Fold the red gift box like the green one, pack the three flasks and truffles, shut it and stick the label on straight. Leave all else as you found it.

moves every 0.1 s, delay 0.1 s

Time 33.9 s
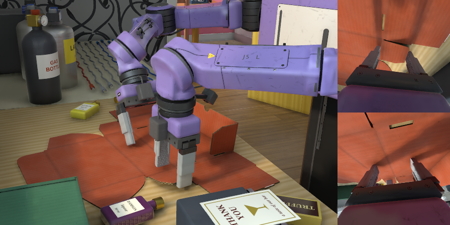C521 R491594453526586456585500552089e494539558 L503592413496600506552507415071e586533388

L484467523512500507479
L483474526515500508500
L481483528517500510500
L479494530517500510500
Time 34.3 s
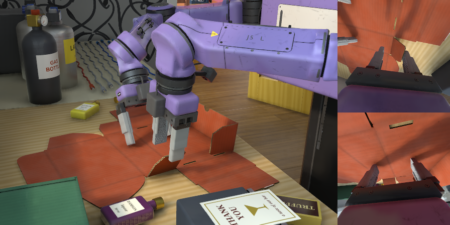C521 R491594453526586456586500552089e494539558 L499581420488597520551523417050e586532388

L479500531516500510500e498518502
L479509532513500508500
L479518531511500506500
L482524526507500504500
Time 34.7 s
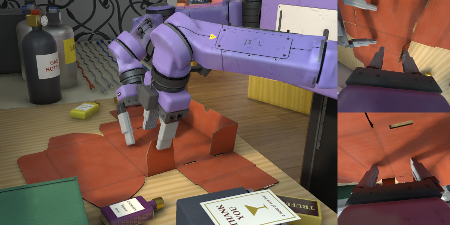C521 R491594453526586456586500552089e494539558 L493582430479592534547540421050e584537389

L486526520
L490526514502500501500
L494523508
L496517504e499511503
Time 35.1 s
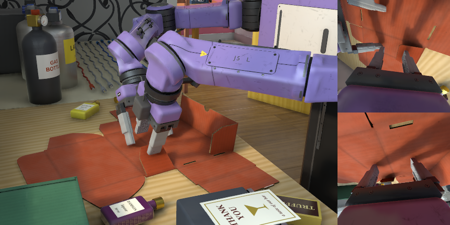C521 R491594453526586456586500552089e494539558 L490589435477590537547543423050e582541391

L498509501500500500500
L500496496497500498500
L502486492494500496500
L506476486489500493500
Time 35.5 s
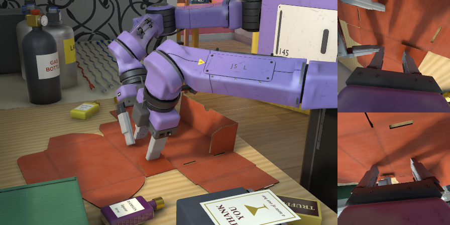C521 R491594453526586456586500552089e494539558 L490590435479591535547541422050e581541392

L509469482486500492510
L512465484484500490500e493465506
L512464489484500490500e493467508
L509473494488500492500
